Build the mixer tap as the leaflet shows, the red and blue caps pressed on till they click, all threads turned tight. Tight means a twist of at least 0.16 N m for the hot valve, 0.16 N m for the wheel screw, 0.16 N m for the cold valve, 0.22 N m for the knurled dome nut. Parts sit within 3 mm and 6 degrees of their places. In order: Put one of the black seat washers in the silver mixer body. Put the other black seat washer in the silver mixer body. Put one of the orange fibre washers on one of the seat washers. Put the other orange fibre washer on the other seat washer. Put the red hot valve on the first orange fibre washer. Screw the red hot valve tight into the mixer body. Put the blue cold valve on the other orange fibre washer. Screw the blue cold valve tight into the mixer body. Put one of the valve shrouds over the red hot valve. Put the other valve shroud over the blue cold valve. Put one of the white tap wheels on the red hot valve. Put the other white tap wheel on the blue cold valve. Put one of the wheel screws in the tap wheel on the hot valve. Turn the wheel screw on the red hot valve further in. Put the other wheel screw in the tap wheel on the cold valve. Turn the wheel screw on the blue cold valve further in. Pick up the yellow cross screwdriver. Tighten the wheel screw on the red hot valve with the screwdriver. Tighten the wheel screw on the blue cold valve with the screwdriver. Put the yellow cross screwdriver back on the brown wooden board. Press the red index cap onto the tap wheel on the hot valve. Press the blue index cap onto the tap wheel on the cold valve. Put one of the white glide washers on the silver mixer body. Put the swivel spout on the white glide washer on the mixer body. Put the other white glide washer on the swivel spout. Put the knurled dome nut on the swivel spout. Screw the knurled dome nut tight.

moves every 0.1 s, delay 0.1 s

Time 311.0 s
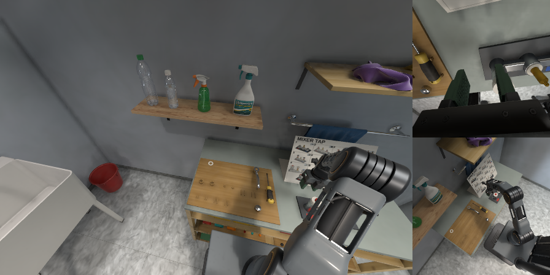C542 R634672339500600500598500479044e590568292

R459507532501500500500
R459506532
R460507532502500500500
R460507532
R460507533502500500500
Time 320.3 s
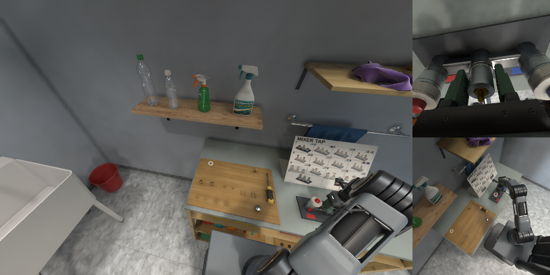C542 R663686316500600500598500482044e608580283

R499476500
R497467501500500500503
R493464504
R481471511
R467481518
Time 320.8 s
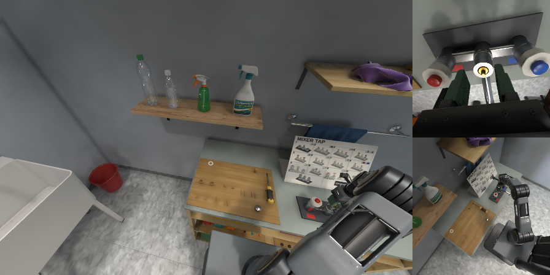C542 R662672317501600500598500482044e603572281

R458490522
R455497523
R453502524
R453504525
R454506524
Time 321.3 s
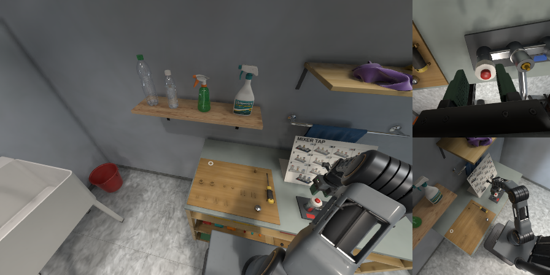C542 R640667329501600500598499481047e591563285

R454507523
R454508524
R454508524
R454508524500499500500
R454507524
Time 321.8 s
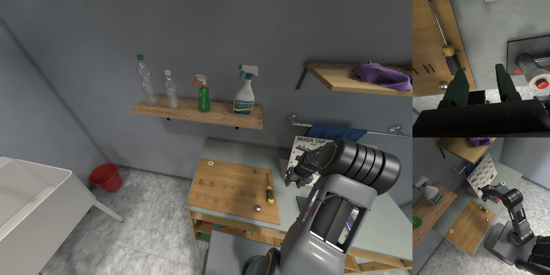C542 R615671342501600500598499482047e580562292

R454507524
R454508524
R455508524
R455507524
R454508524
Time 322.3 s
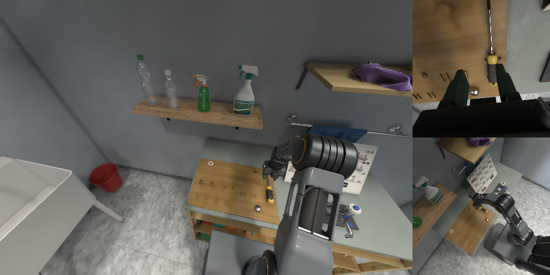C542 R589675356501600500598499482047e569564301

R454508524
R454508524
R454507524
R455507524
R455508524
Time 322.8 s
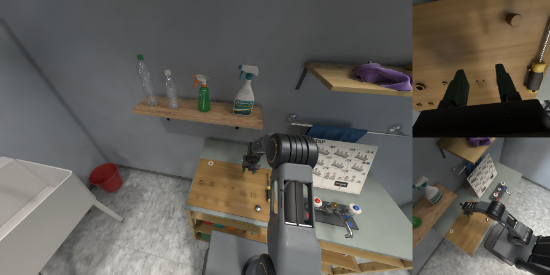C542 R564680369501600500598499482047e556570309

R454508524
R454508524
R454507525
R454508525500499501500
R455508524
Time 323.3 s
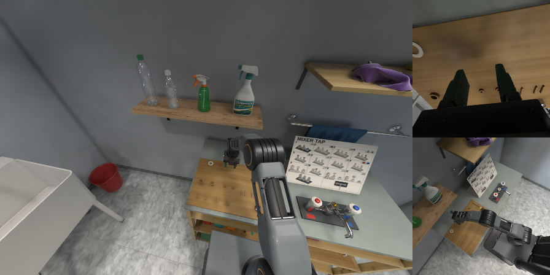C542 R538684382501600500598500482047e543581316

R455509524
R457510523
R461513520
R472514515
R484514509
